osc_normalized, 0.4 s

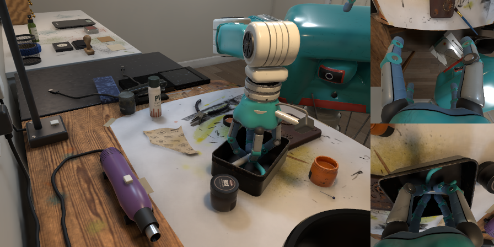R 661 -266 36, -1 -1 -100, 19 -98 1, 14, tips 0 -13 122, 12 0 122, 0 14 122, -13 0 122. L 418 -39 277, 0 0 -100, 0 -100 0, 126, tips 0 73 123, 73 0 123, 0 -73 123, -73 0 123. Camera 1125 -276 369, -83 -22 -52, -26 96 1

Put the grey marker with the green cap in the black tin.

[0.002, 0.000, -0.063, 0.000, 0.000, 0.000, 1.00, 0.000, 0.000, 0.000, 0.000, 0.000, 0.000, 0.000, 0.000, 0.000, 0.000, 0.000, 0.000, 0.000, 0.000, 0.000, 0.000, 0.000, 0.000, -1.00, 0.000, 0.000, 0.000, 0.000, 0.000, 0.000, 0.000, 0.000, 0.000, 0.000, 0.000, 0.000]
